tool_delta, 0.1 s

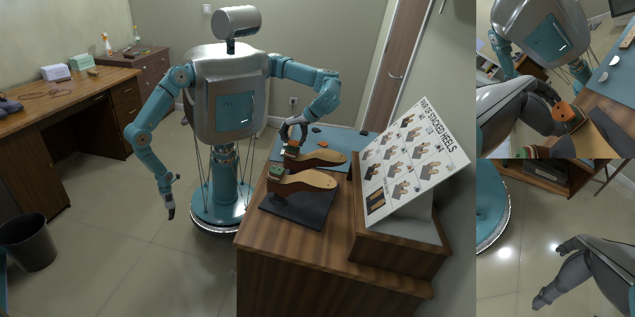R -375 1050 1094, -34 86 38, 42 50 -76, 96, tips 15 -12 123, 21 106 124, 4 106 125. L 223 542 949, -1 100 0, 84 1 -55, 44, tips 14 -14 124, 24 -74 125, 6 -73 125. Base. Camera 1476, 0 55 83, 100 -1 0

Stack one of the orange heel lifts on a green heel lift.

R500500500t500500500i500500500m500500500 L500501509500500500485t500493499i500502499m500503499 B500500500
